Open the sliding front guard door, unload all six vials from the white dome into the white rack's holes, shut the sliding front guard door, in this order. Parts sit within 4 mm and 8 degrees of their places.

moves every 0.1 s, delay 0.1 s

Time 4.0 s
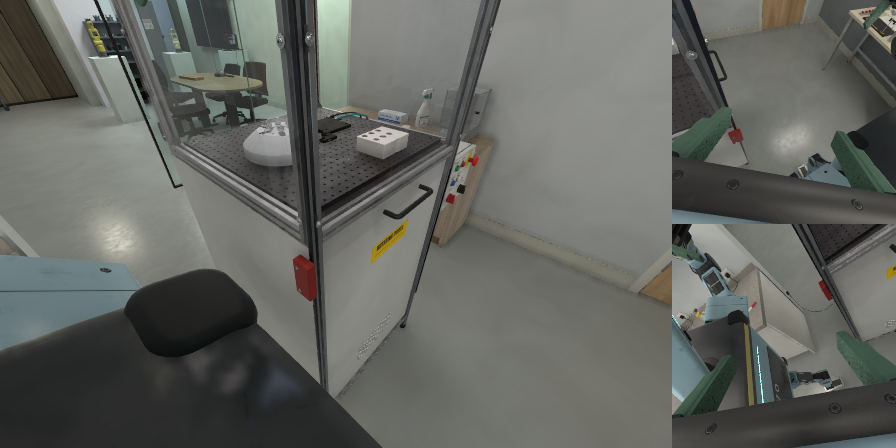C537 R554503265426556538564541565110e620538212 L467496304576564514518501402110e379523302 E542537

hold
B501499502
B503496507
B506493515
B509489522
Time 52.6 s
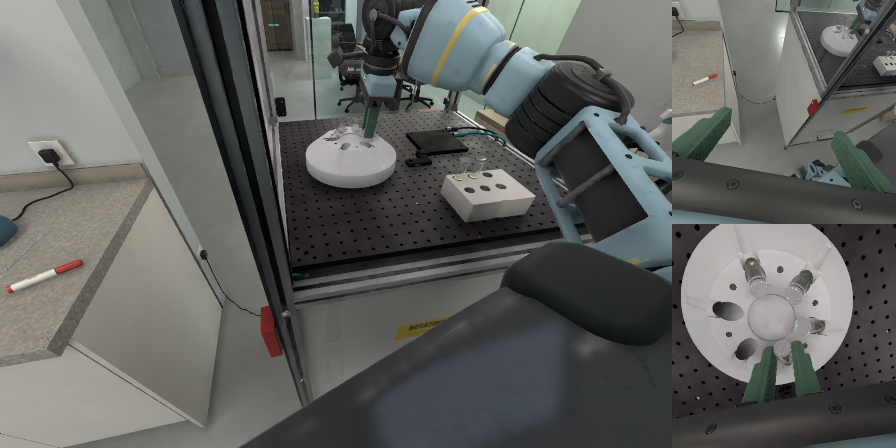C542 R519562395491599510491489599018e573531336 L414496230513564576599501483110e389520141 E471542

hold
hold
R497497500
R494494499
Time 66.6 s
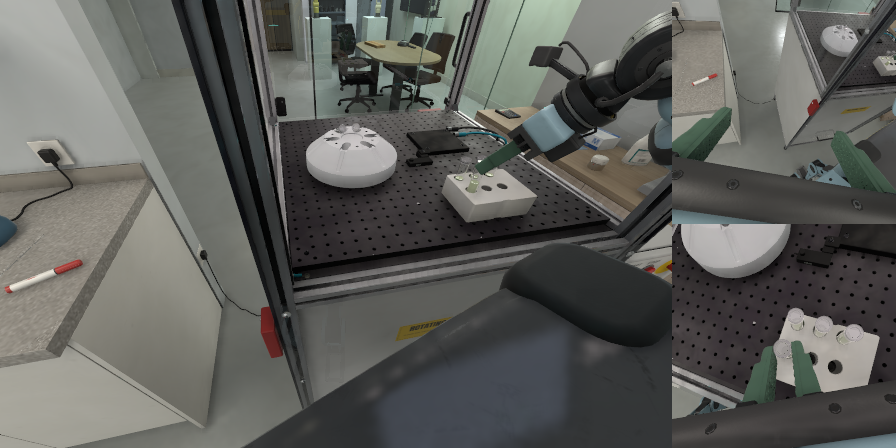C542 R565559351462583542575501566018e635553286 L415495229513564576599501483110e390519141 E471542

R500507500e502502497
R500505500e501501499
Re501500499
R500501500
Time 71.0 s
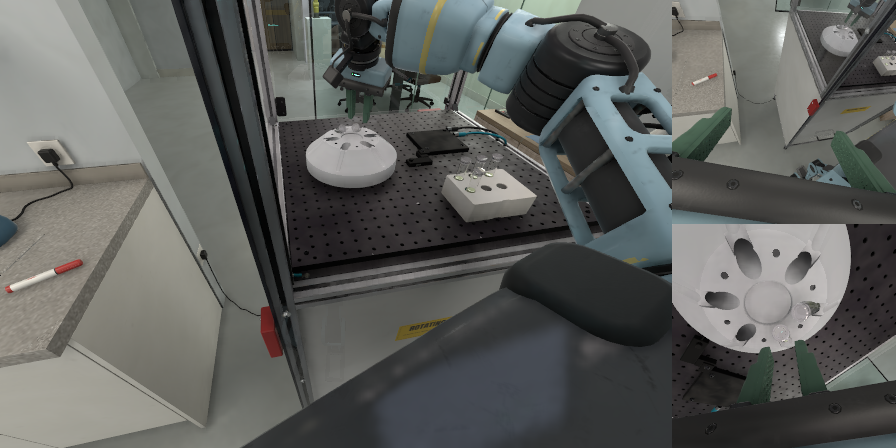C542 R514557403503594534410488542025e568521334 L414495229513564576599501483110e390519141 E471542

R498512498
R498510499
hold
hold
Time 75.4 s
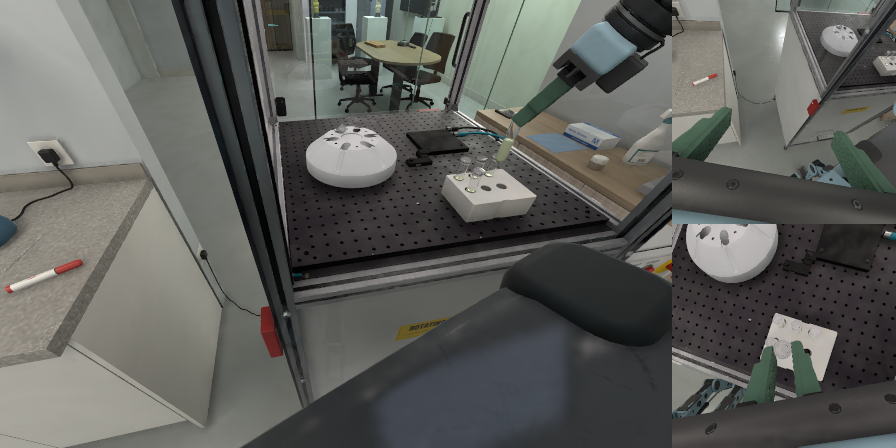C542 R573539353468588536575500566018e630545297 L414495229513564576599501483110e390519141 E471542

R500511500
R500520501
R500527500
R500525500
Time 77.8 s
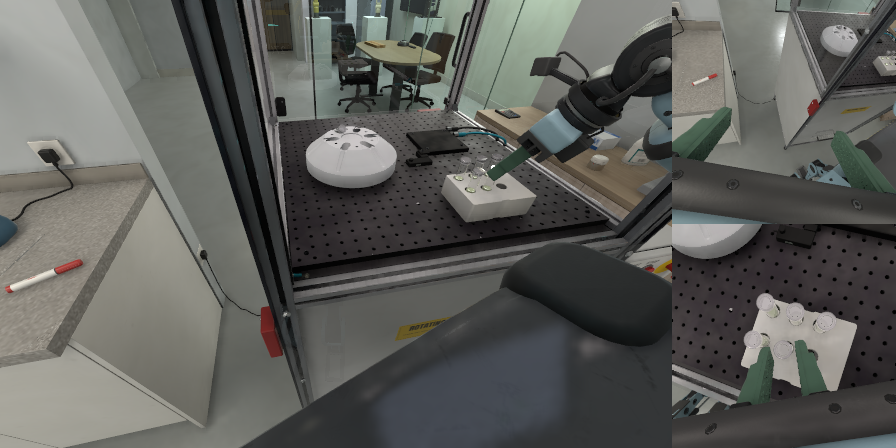C542 R573562353469588536575500566025e635556287 L414495229513564576599501483110e390519141 E471542

R499483500500499499500
R496479503
R488482508499494499500
R480490514497487497500
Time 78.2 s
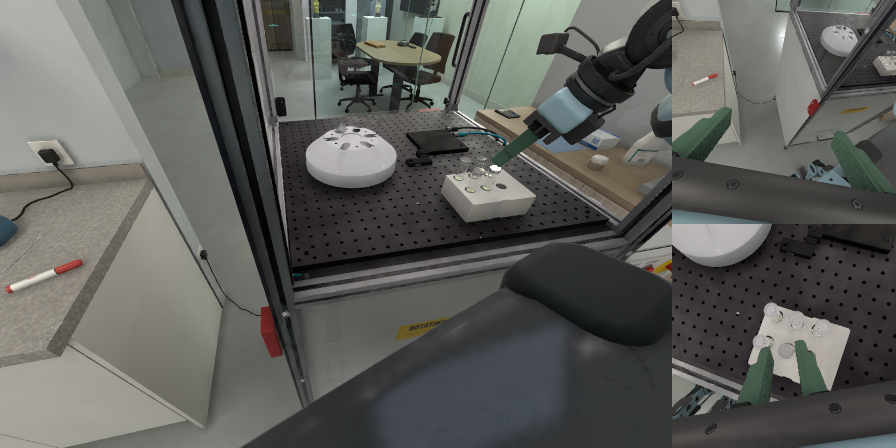C542 R572554354469588535574499568025e634552290 L414495229513564576599501483110e390520141 E471542

R475497518496479495500
R474499519496471493500
R475499518497467491500
R476499517498466491500
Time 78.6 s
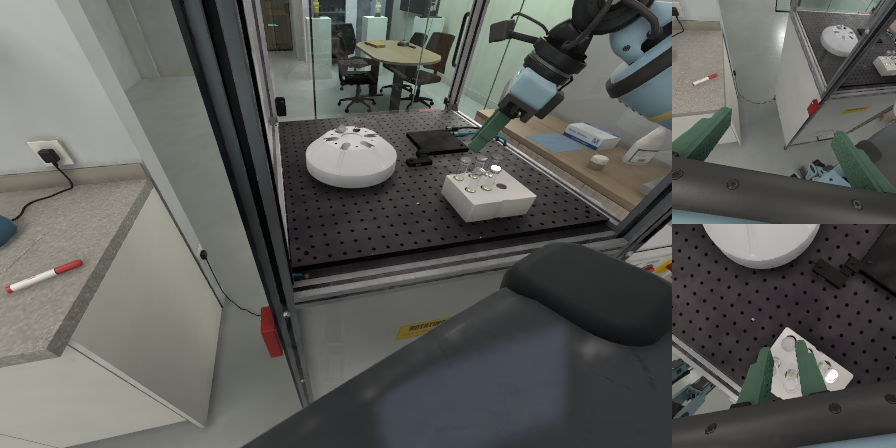C542 R561553361467593518545499589025e627542302 L414495230513564576599501483110e390519141 E471542

R476499517500467491500e472474528
R476499518501466491500e469474526
R476498517502466491500
R476499517503466491500
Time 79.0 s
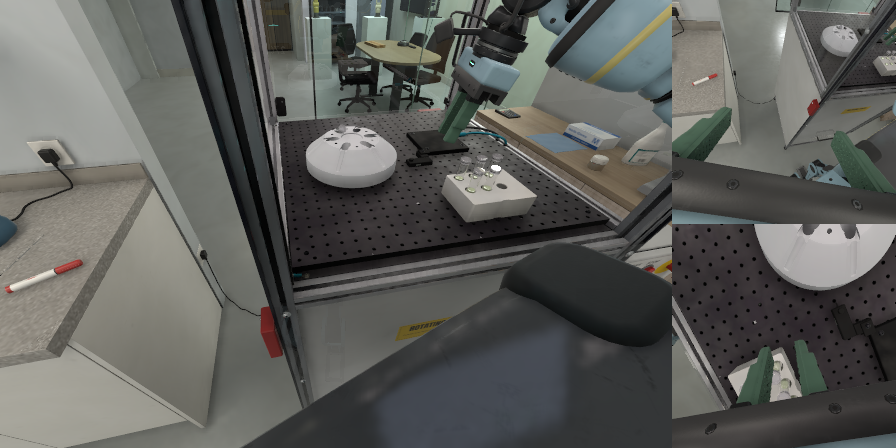C542 R549552369477597501488496599025e611528317 L414495229513564576599501483110e390519141 E471542

R476498517504466491500
R476499517505467492500
R475499517507466493500
R475499518508466494500
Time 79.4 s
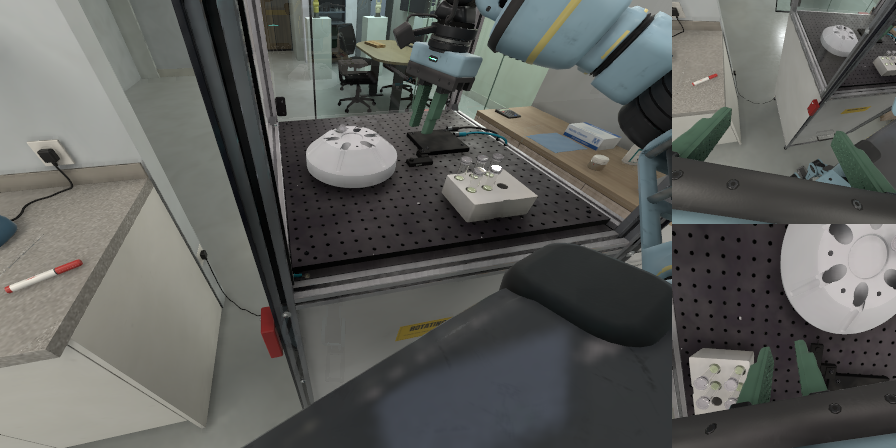C542 R540551376488599500446494584025e599524324 L415495229513564576599501483110e390519141 E471542

R476499518508466495500e473490509
R476499518508466496500
R476499517509466497500
R476501517509466498500
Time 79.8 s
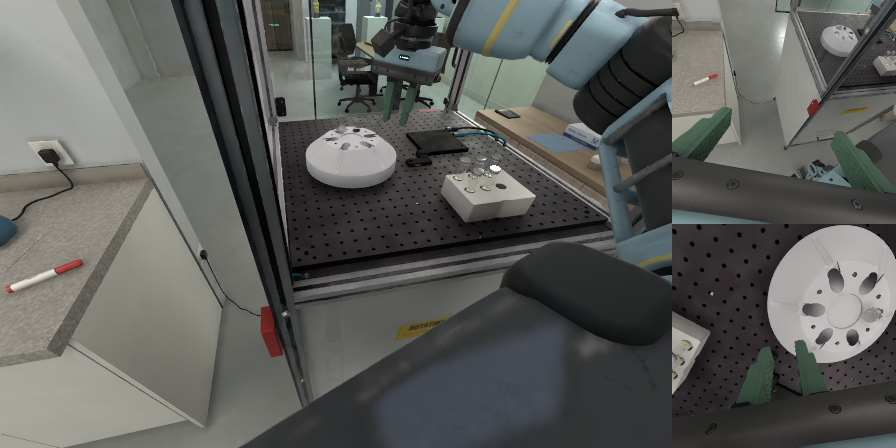C542 R529551384493600508411491545025e586520329 L414496230513564576599501483110e390520141 E471542

R476498518510466500500
R476499517510466501500
R476501517509466502500
R475502517509466504500
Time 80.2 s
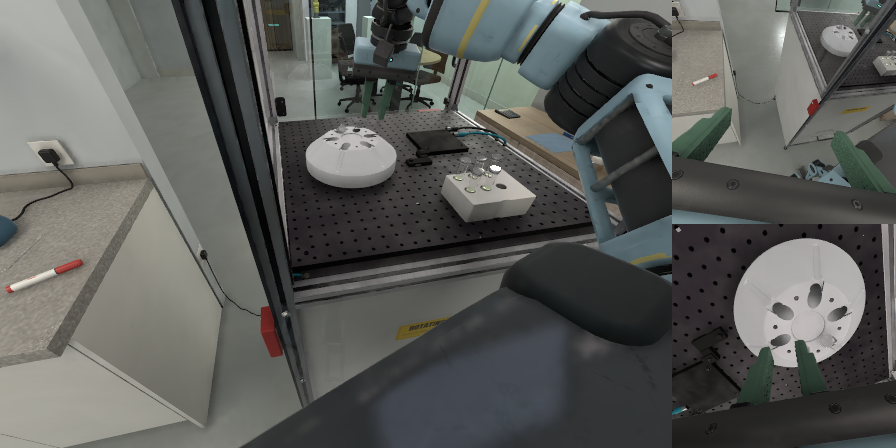C542 R518551392487598517401488494025e579521331 L414496230513564576599501483110e390520141 E471542

R474504519508469504500
R473507520507473504500
R475508517505480504500
R481506513503490502500
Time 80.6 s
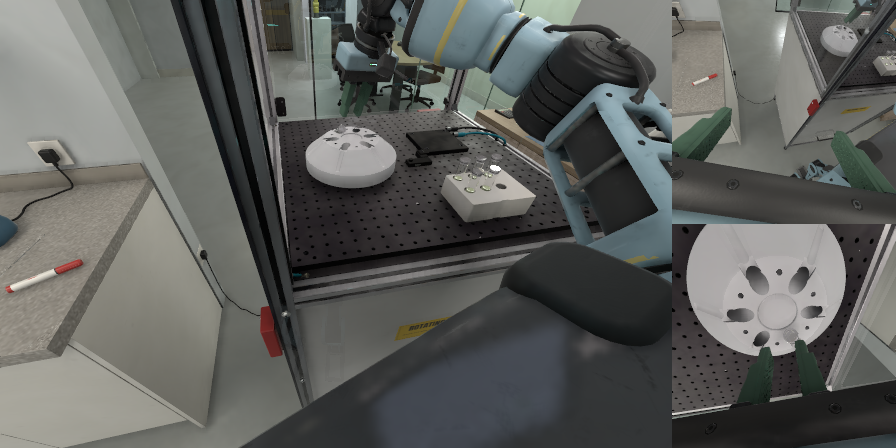C542 R507553400473594519414486451025e572524334 L414496230513564576599501483110e390520141 E471542

R489503508501497501500
R496502503500499500500
hold
hold
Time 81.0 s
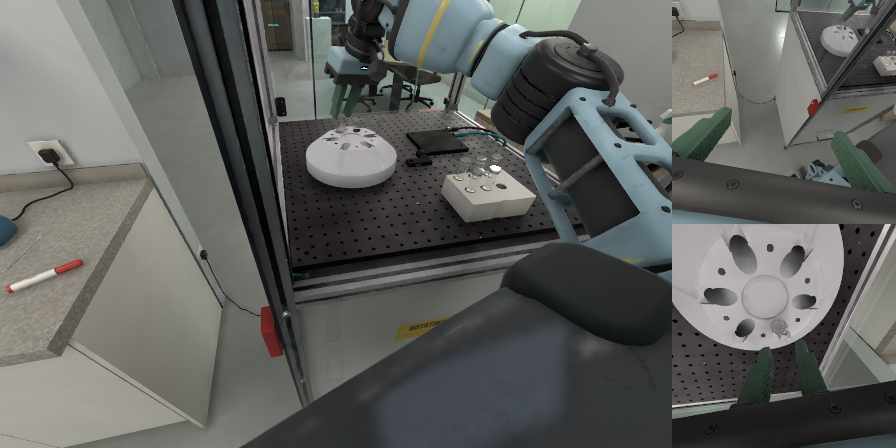C542 R503555403471594519417485446025e566525335 L414496230513564576599501483110e390520141 E471542

hold
R500504499501501501500
R501508497
R502512496
R501512496
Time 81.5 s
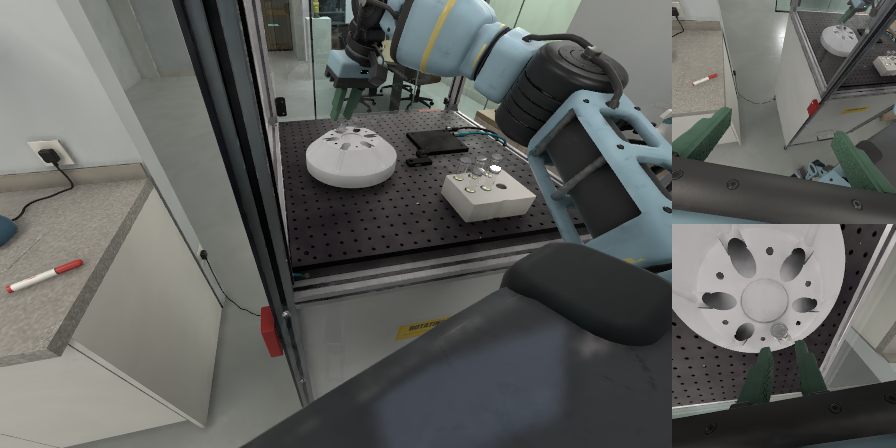C542 R503556402470593520417485447025e568526335 L414496230513564576599501483110e390520141 E471542

R500511497
R500508498
R500505499
hold
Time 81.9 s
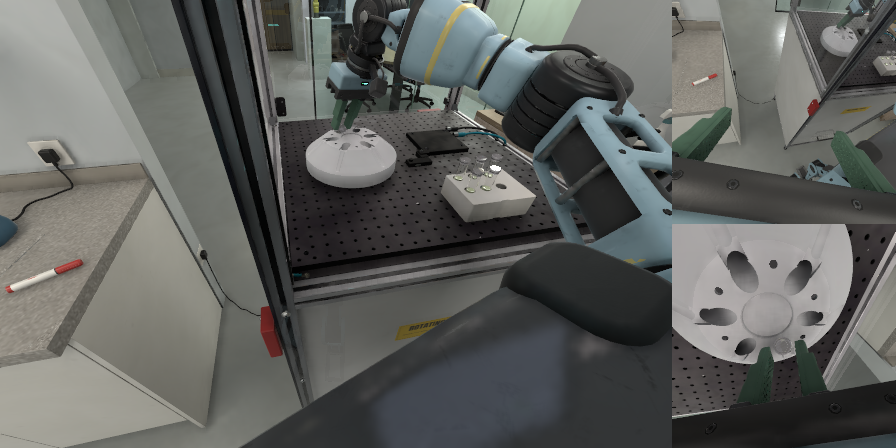C542 R504561401471593520417485447025e571529335 L414496230513564576599501483110e390520141 E471542

hold
R500500500500500501488
hold
hold
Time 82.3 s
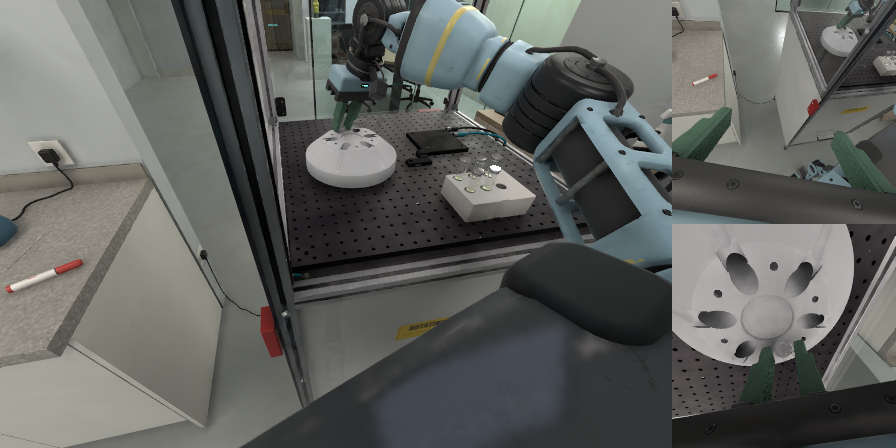C542 R503561401470593520417485447018e571529335 L414496230513564576599501483110e390520141 E471542

hold
R500500500500500500494
hold
hold
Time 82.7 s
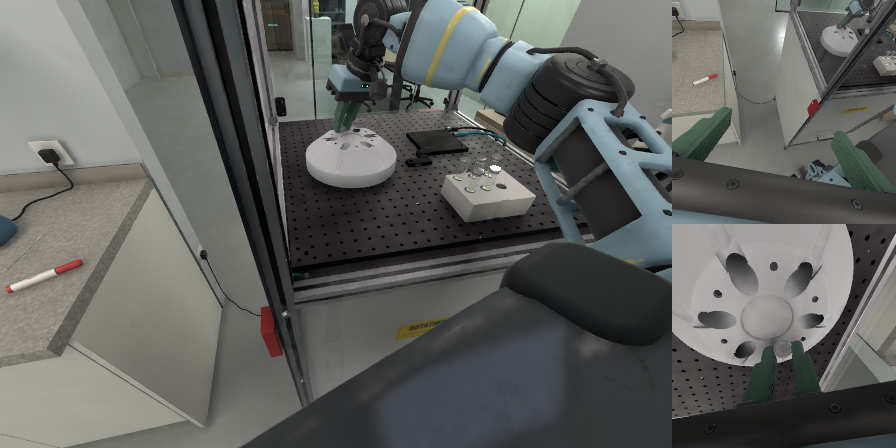C542 R503561401470593520417484447018e571529335 L414496230513564576599501483110e390520141 E471542

R502497498e502494499
R504493495
R507489492
R510485488
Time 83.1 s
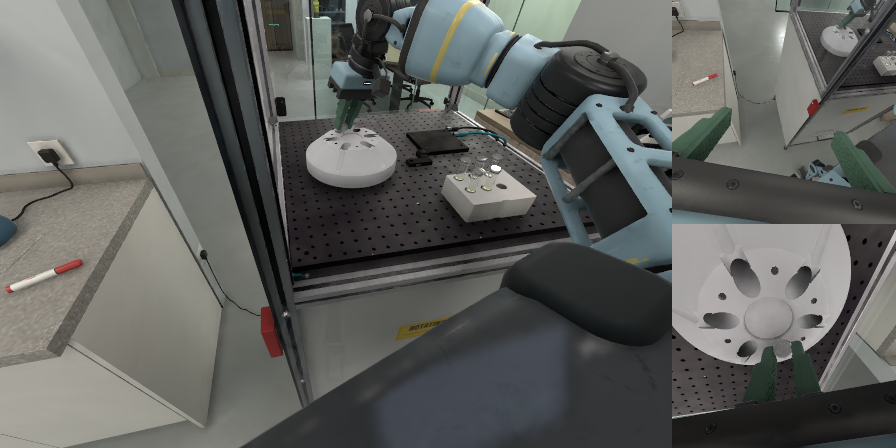C542 R505559399470593520417485447018e573527335 L414496230513564576599501483110e390520141 E471542

R513480485
R516476482
R515471483499502499500
R513468486498505499500
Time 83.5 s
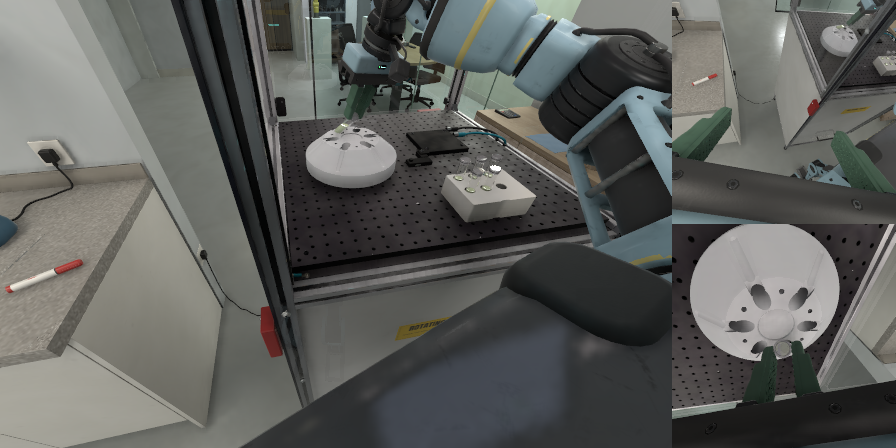C542 R511550392470593521417485447018e580525332 L414496230513564576599501483110e390520141 E471542

R512474486497512498500
R513481484496519496500
R513488483494526495500
R513493483492531496500
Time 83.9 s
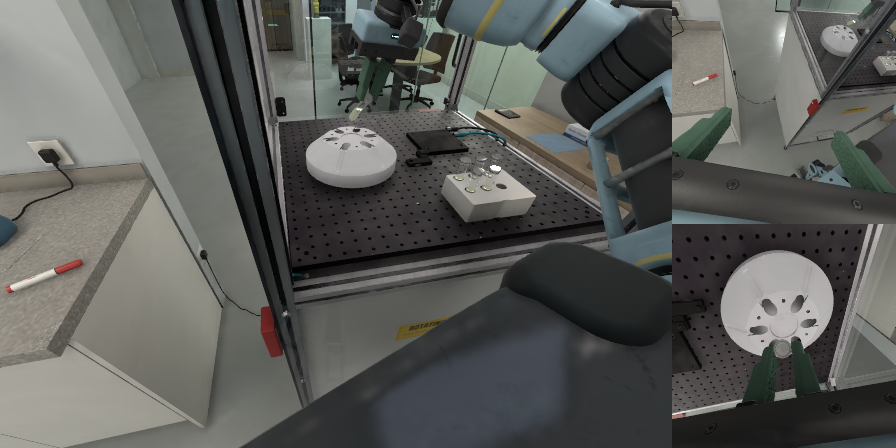C542 R516540386478595521406486467018e583519330 L414496230513564576599501483110e390520141 E471542

R513497484491533497500
R514497486491534498500e502491495
R516497488491534499500
R517497490490534501500
